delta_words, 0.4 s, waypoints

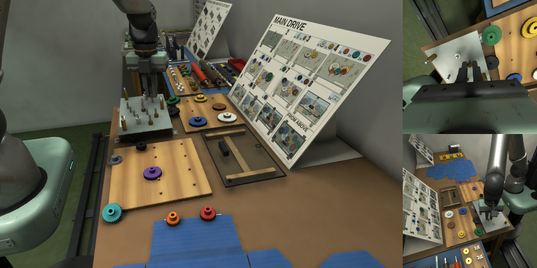R -160 297 727, -1 100 0, 100 1 -2, 12. Base. Camera 362, -1 53 85, 100 2 0

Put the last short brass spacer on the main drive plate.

R down 20 close 3 B500501500
